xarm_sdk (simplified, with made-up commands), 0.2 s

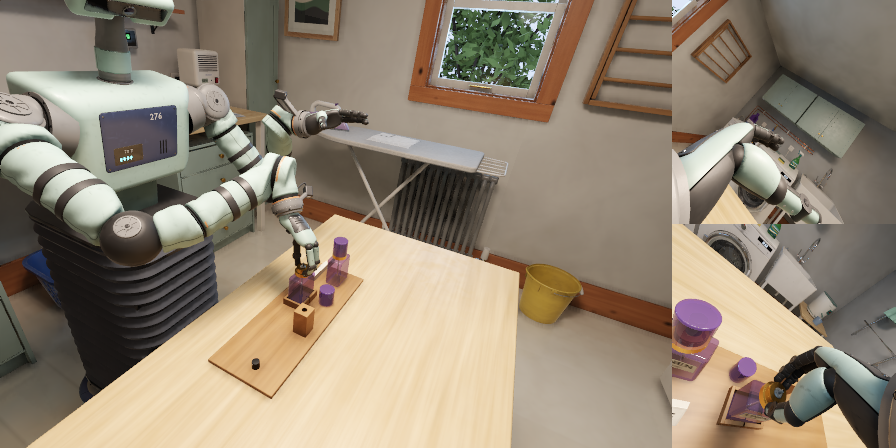R 531 6 100, 0 -1 -100, 89 -46 1, 24, tips 11 20 104, 20 56 105, 5 57 105. L 515 178 375, 77 -63 7, -61 -77 -19, 81, tips 13 10 103, 18 -89 104, 3 -89 105. Camera 820 -515 518, -35 81 -46, 89 44 10
right.set_servo_cartesian([531.4, 6.2, 100.0, 179.7, 0.5, 62.4])
right.set_gripper_position(253)
right.move_thumb(11.1, 20.1, 104.4)
right.move_index(20.0, 56.2, 104.9)
right.move_middle(5.5, 57.2, 105.0)
left.set_servo_cartesian([515.4, 178.1, 374.8, -69.4, -78.2, -149.6])
left.set_gripper_position(850)
left.move_thumb(12.7, 10.2, 103.3)
left.move_index(17.8, -89.0, 104.3)
left.move_middle(3.4, -89.5, 105.3)

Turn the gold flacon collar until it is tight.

right.set_servo_cartesian([531.3, 6.6, 100.3, 179.9, 0.3, 71.2])
right.set_gripper_position(299)
right.move_thumb(11.1, 17.6, 104.4)
right.move_index(20.0, 58.6, 104.9)
right.move_middle(5.4, 59.8, 105.0)
left.set_servo_cartesian([515.5, 178.2, 374.8, -69.6, -78.2, -149.4])
